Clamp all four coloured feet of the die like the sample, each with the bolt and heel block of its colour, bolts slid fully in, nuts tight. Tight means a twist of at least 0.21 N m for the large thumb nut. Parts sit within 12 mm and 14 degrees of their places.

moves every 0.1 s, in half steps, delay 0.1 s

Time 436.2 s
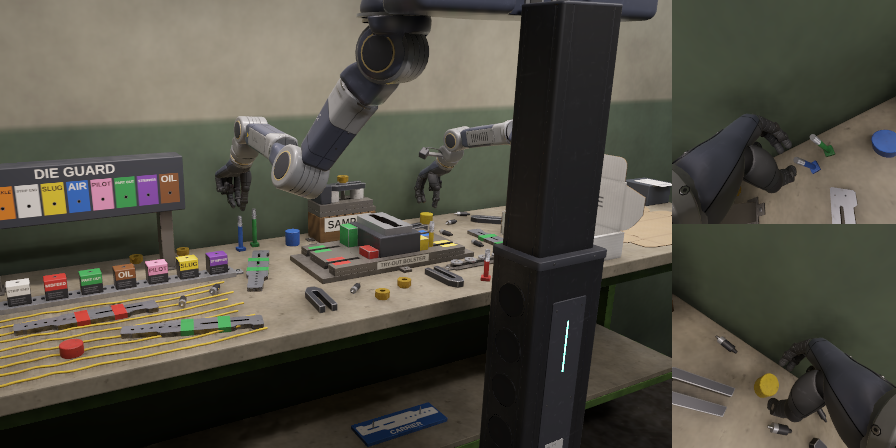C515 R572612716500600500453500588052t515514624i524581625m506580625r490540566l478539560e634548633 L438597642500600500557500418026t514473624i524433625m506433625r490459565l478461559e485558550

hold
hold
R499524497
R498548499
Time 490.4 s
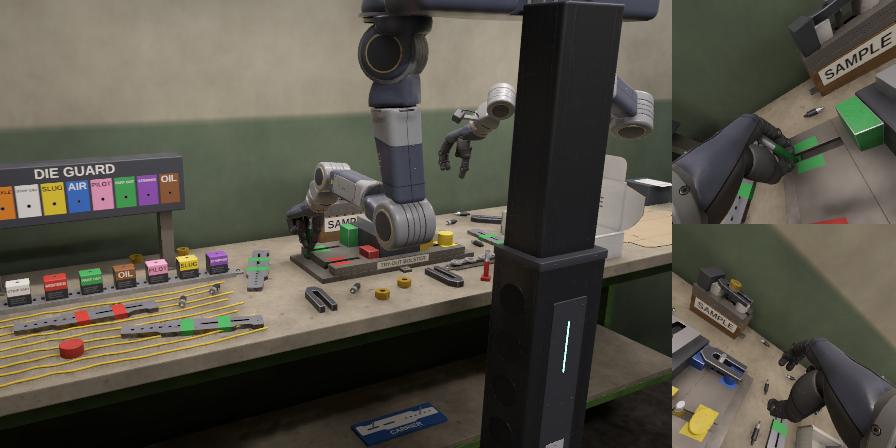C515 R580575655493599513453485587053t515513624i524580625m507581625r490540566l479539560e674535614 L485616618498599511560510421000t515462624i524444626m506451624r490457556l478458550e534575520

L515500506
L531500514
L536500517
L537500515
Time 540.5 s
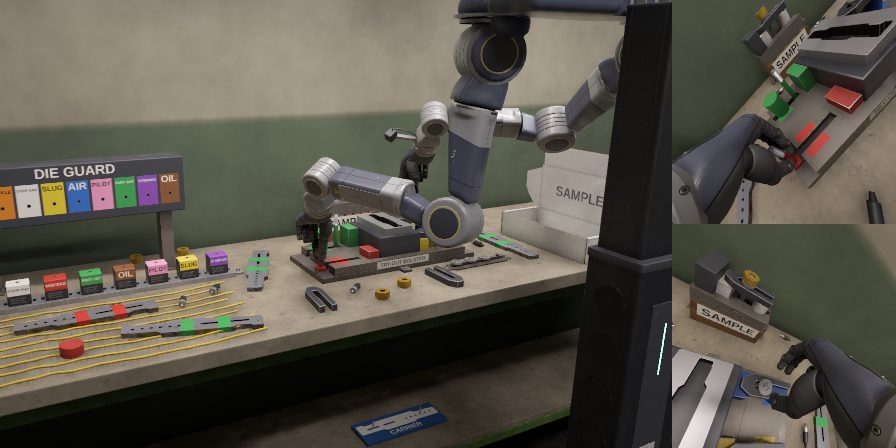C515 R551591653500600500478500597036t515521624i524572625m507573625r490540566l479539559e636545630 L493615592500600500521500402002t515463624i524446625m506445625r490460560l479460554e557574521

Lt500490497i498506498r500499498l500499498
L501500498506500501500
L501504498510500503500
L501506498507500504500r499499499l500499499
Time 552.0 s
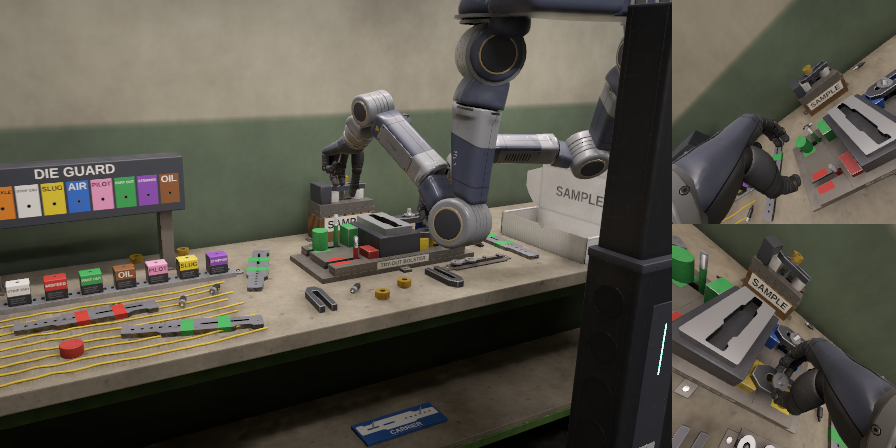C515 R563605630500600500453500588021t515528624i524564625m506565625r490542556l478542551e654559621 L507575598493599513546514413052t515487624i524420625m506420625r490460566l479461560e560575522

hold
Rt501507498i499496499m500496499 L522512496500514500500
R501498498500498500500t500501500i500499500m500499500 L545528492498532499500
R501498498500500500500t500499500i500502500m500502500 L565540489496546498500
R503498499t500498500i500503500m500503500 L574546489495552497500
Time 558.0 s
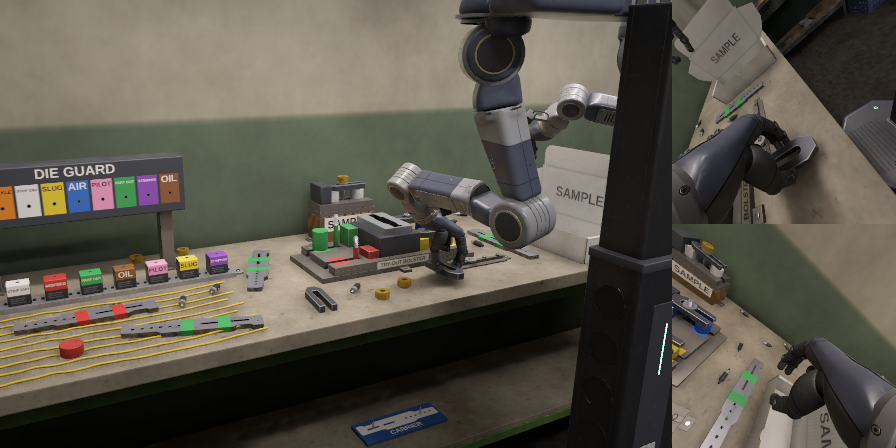C515 R622575654493599514454485587037t515520624i523573625m506573625r490540566l478539560e713546606 L567618590500600499414500450034t515477624i523428625m506428625r490460559l479460554e588573520

L484396505500490500500
L459414519500474500500
L433438533501456498500r500499499l500499499
L418462541501446498500
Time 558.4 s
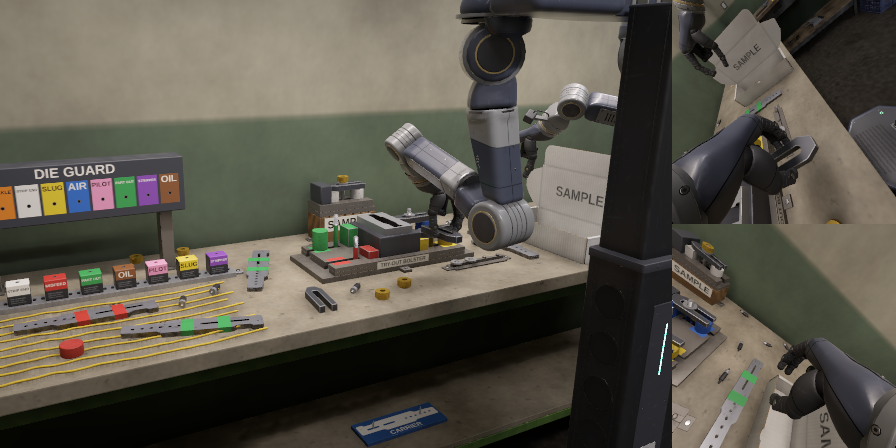C515 R623575654493599514454485587037t515520624i523573625m506573625r490540566l478539560e713546606 L563597592499600499419499442034t515477624i523428625m506428625r490459557l478459552e576575521

L413478545500442500500
L412486547500442500500r499499499
L413486545502442501500
L413486545502442501500
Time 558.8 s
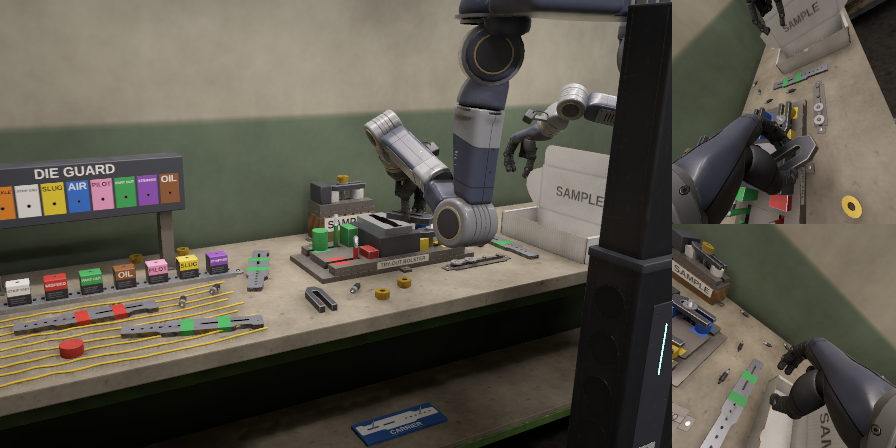C515 R622575654493599514454485587037t515520624i523573625m506573625r490540566l478539560e713546606 L544592602501600499449500414034t515477624i523428625m506428625r490458557l478458551e561575523

L413486545502442501500e445488510
L413486545501440503500e443486513
L412486544501440503500
L412486547502442501500
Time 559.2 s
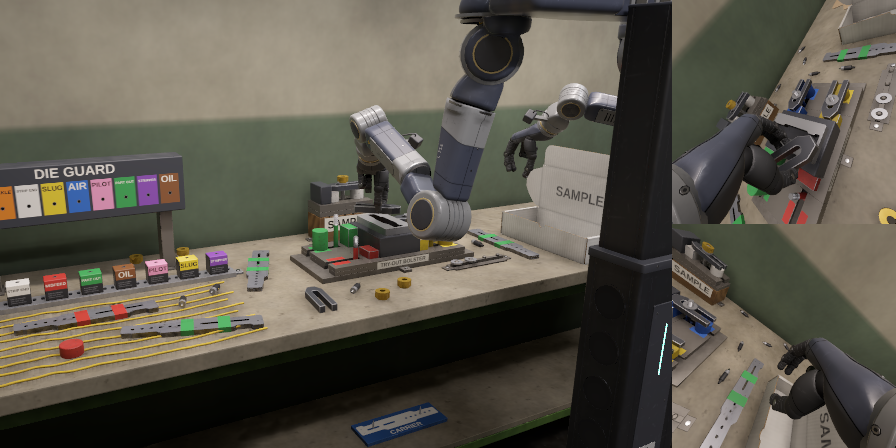C515 R622575654493599514454485587037t515520624i523573625m506573625r490540566l478539560e713545606 L525589612501600499491500400034t515477624i523428625m506428625r490458556l478458551e549573525

L412486547502442501500
L413490545499442502500
L422498541499448502500
L451520524501466503500
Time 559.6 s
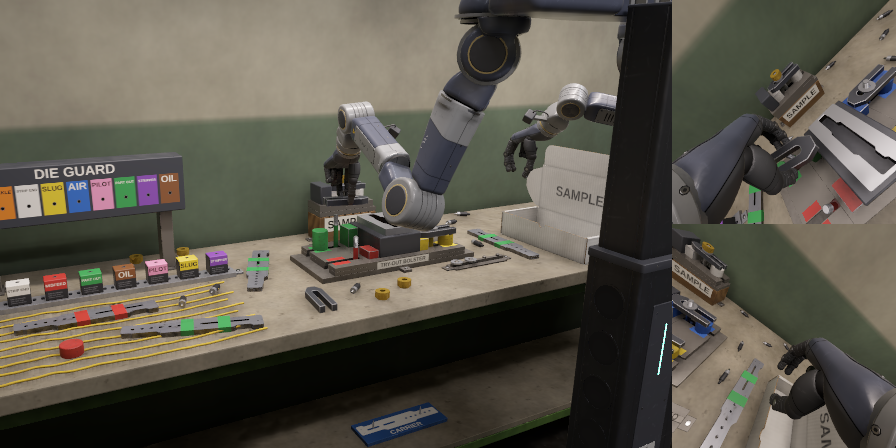C515 R622575654493599514454485587037t515520624i523573625m506573625r490540566l478539560e713546606 L506587623501600500533499406034t515477624i523428625m506428625r490458556l478458551e538569532

L481540506
L500532496
hold
hold
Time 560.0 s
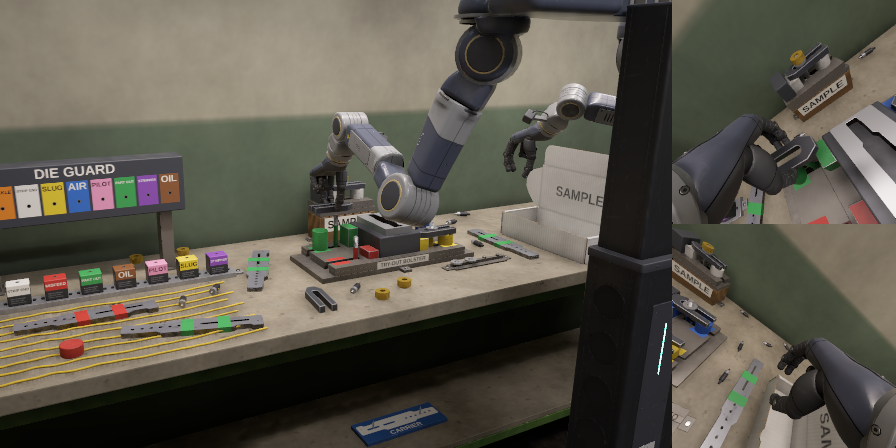C515 R622575654493599514454485587037t515520624i523573625m506573625r490540566l478539560e714546606 L500593626501600500547500412034t515477624i523428625m506428625r490458556l478458551e537568534

hold
L500516500
L500534500
L501542498
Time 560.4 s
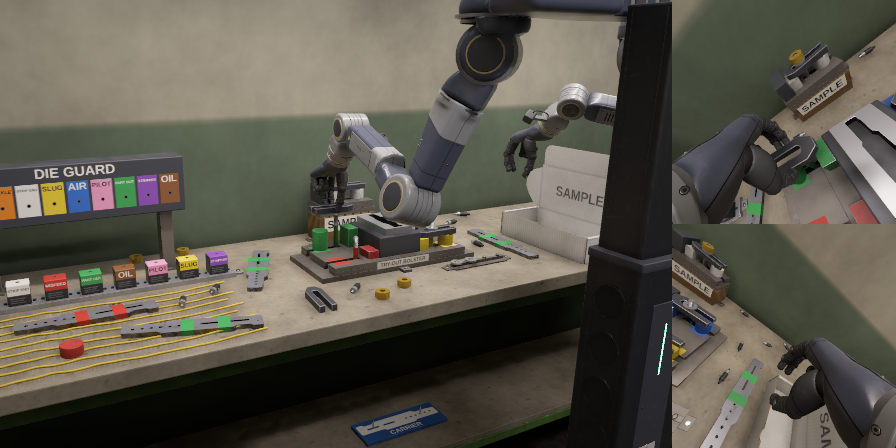C515 R622575654493599514454485587037t515520624i523573625m506573625r490540566l478539560e713545606 L500594626500600500547500412034t515477624i523428625m506428625r490458556l478458551e538569534

L502538496
L502530496
L501518498
L501508498
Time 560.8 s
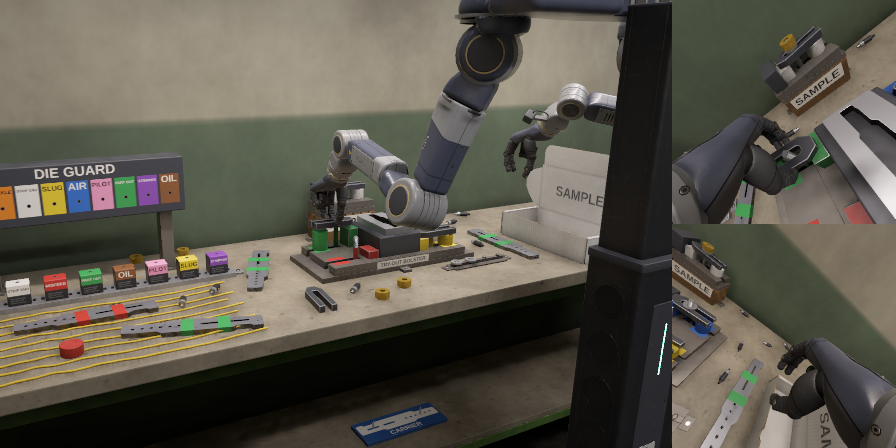C515 R622575654493599514454485587037t515520624i523573625m506573625r490540566l478539560e713545606 L500603626500600500547500412034t515477624i523428625m506428625r490458556l478458551e541570533

hold
hold
L502502496t501486497i499507498m500508498
Lt501500500i500501500m500501500
Lt500501500i500498500m500499500
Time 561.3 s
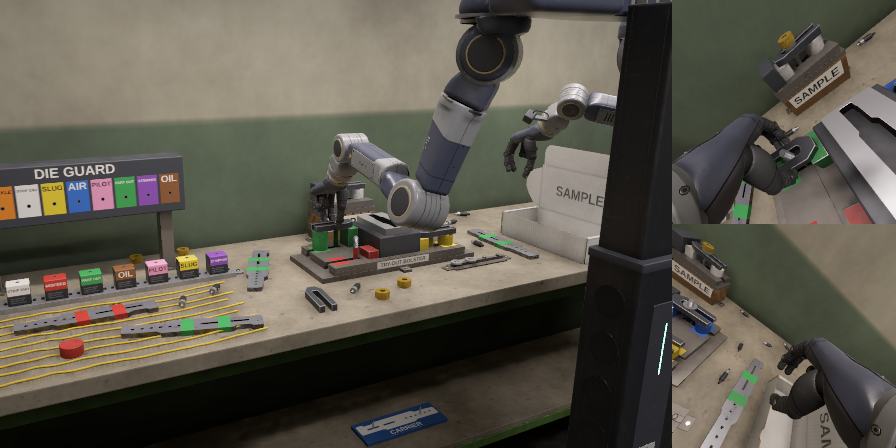C515 R622575654493599514454485587037t515520624i523573625m506573625r490540566l478539560e713545606 L500604626500600500547500412035t515478624i523428625m506428625r490458556l478458551e542570533

L501500498t500502500i500497500m500497500
Lt500503500i500496500m500496500
L501494498t500508500i500493500m500492500r500501502l500501501
L499472497i500495500m500495500r501503503l500500503
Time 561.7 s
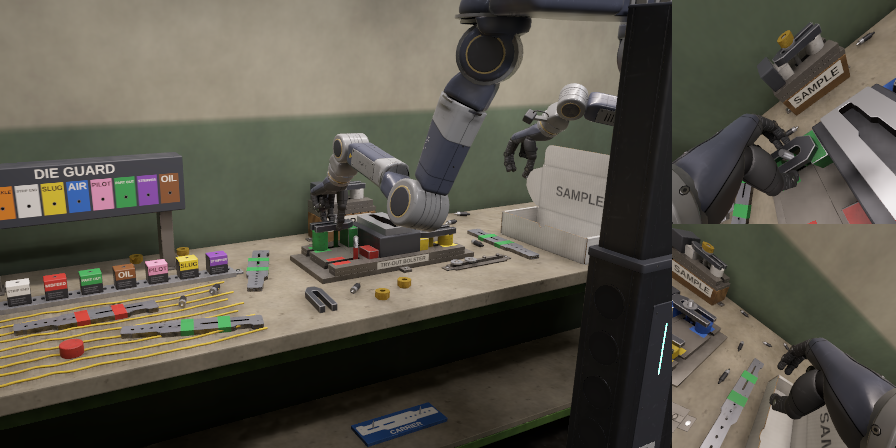C515 R622575654493599514454485587037t515520624i523573625m506573625r490540566l478539560e713546606 L500605626500600500547500412042t515482624i523424625m506424626r490458556l478458551e542570533

L497444496t500504500r500501506l500501504e478490504
L492430485500494500500r500500504e477488501
L483434468500486500500r500501503l501502504e486494497
L465462441501472498500r500500502
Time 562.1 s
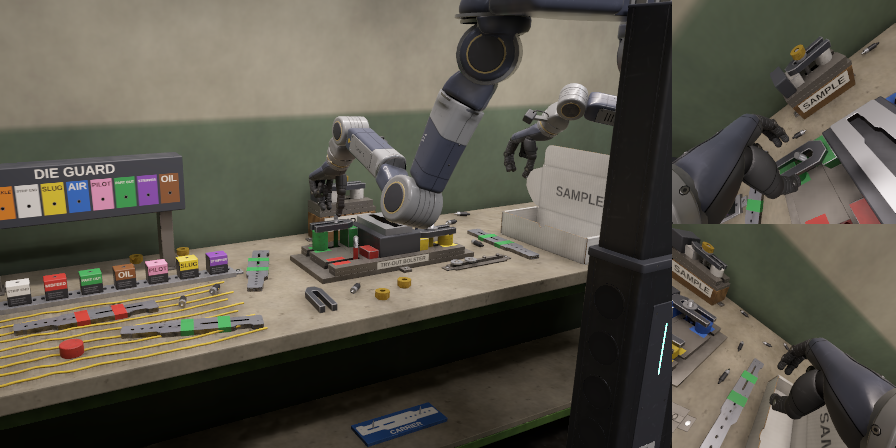C515 R622575654493599514454485587037t515520624i523573625m506573625r490540566l478539560e713545606 L499593624500600500550500413052t515487624i523420625m506420626r490460562l478459555e538569533

L448492419501460498500r500500502l501501503
L444506410500456500500r500500502
L443508407498456499500r500500502
L443508407498456499500l500500501
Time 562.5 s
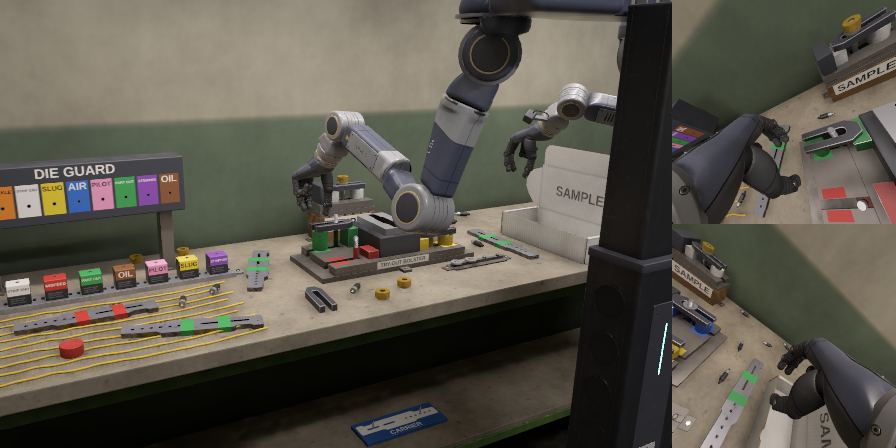C515 R622575654493599514454485587037t515520624i523573625m506573625r490540566l478539560e713545606 L488591607500600501572500431052t515487624i523420625m506420626r490460565l479461559e543571529

L442508409499456502500r500499501
L444506410499456502500
L444506410500456500500
L442508409500456500500
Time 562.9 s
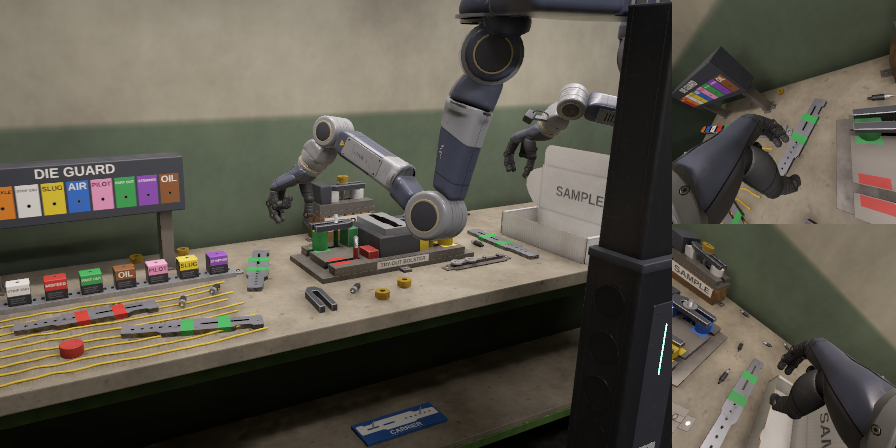C515 R622575654493599514454485587037t515520624i523573625m506573625r490540566l478539560e713545606 L475593588500600501591500459052t515487624i523420625m506420626r490460566l479461560e549573526

L443508407498454499500e494498490
L444506410497454501500e488496489
L442506409499456502500
L444506410500456500500
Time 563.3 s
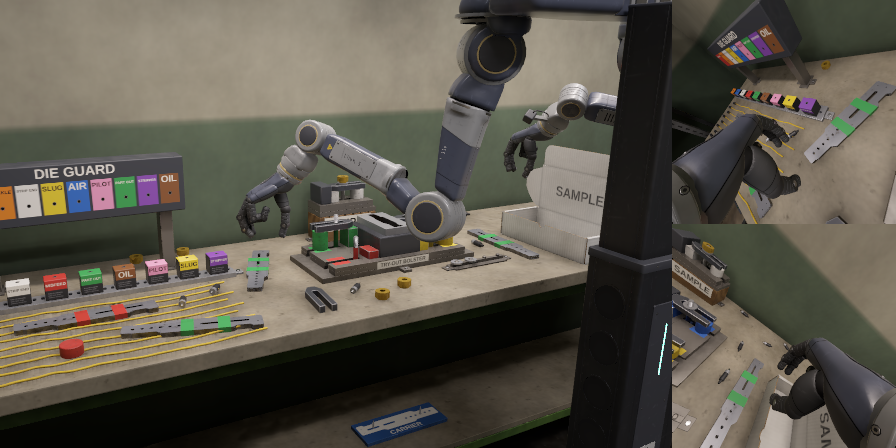C515 R622575654493599514454485587037t515520624i523573625m506573625r490540566l478539560e713545606 L463595568500600500600500492052t515487624i523420625m506420626r490460566l479461560e549573524

L444506410500456500500
L444508408499456502500
L443506407499456502500
L444506410500456500500
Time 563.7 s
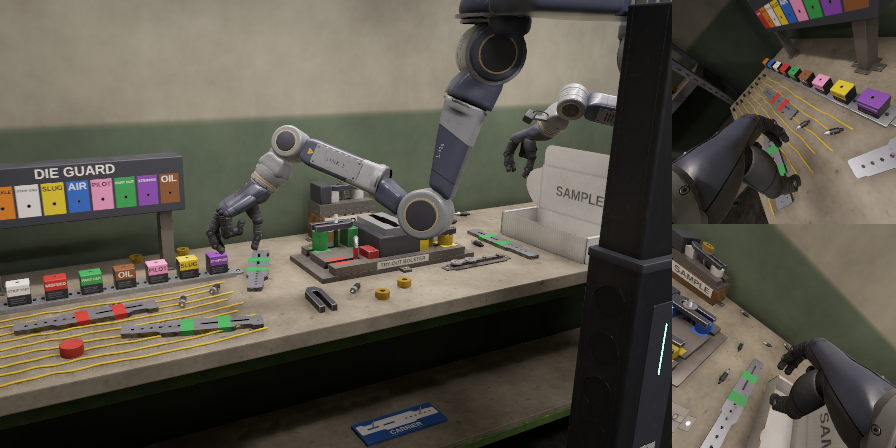C515 R622575654493599514454485587037t515520624i523573625m506573625r490540566l478539560e713545606 L450596548500600501597500525052t515487624i523420625m506420626r490460566l479461560e544571523

L444506410500456500500
L444506410498456499500
R501500498 L446506413497456501500e447472488
L456504429499464502500
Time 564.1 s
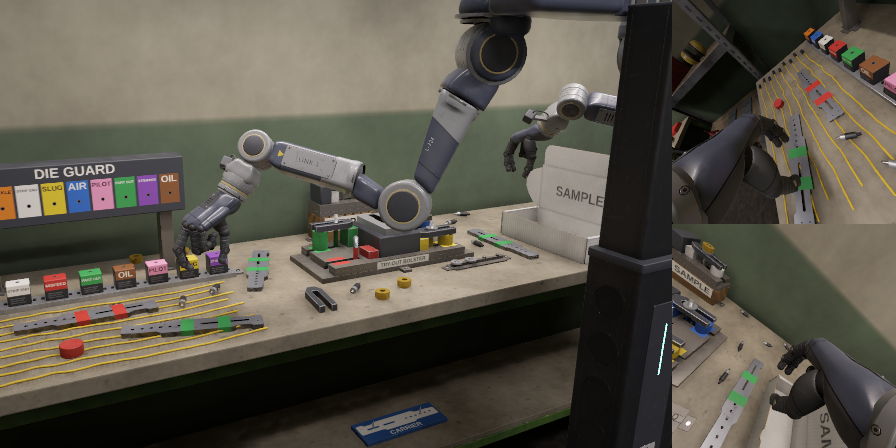C515 R622575654493599514454485587037t515520624i523573625m506573625r490540566l478539560e713545606 L438598528501600500583499556052t515487624i523420625m506420626r490460566l479461560e535567522

L469502448499474502500
L485500472
L498498490500496500500
L503498499
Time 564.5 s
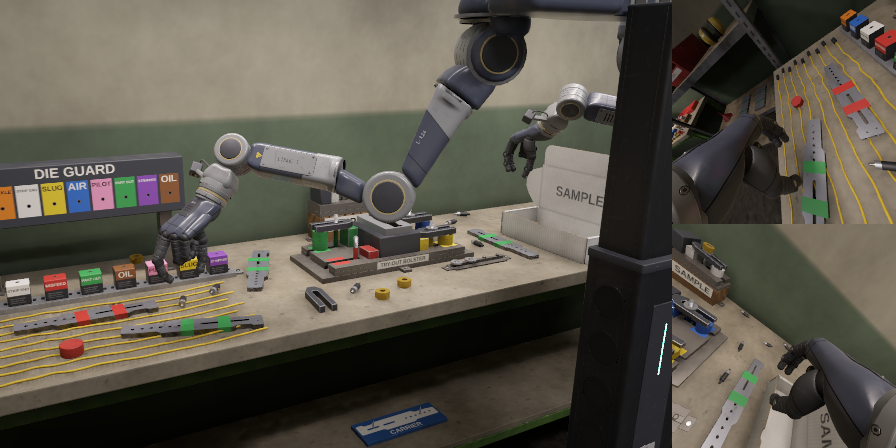C515 R622575654493599514454485587037t515520624i523573625m506573625r490540566l478539560e713546606 L432599519500600500573500568052t515487624i523420625m506420626r490460566l479461560e527563521

hold
hold
B500507500
B500518500
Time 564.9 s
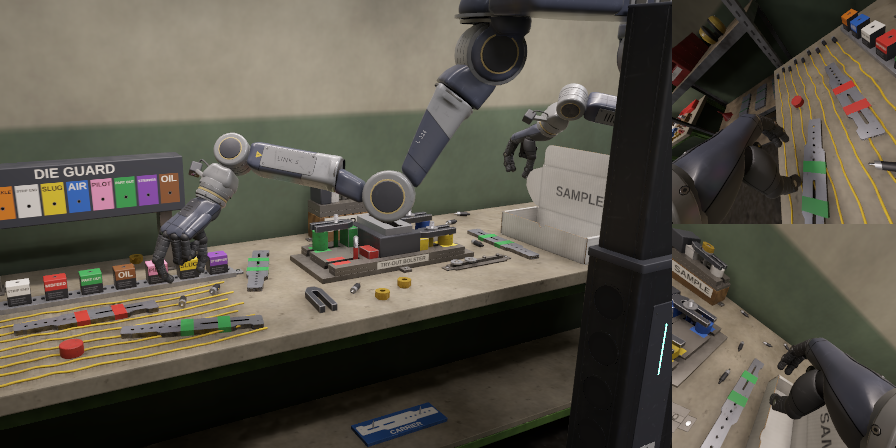C515 R622575654493599514454485587037t515520624i523573625m506573625r490540566l478539560e713546606 L432599519500600500573500568052t515487624i523420625m506420626r490460566l479461560e527563521

B500531499
B500541499
B500550500
B500555500
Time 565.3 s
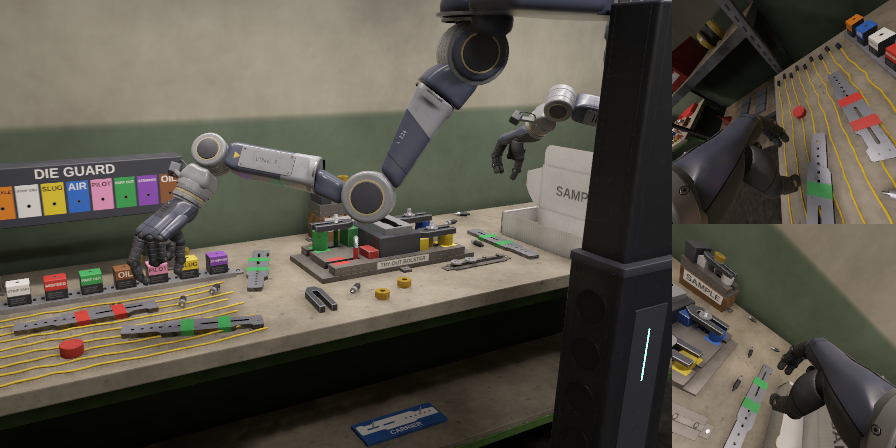C515 R610575647493599513454485588037t515520624i523573625m506573625r490540566l478539560e703546601 L419598513500600500573500568052t515487624i523420625m506420626r490460566l479461560e517563515

R501498498500500500500 B500557500
B500555499
B500550499
B500543500
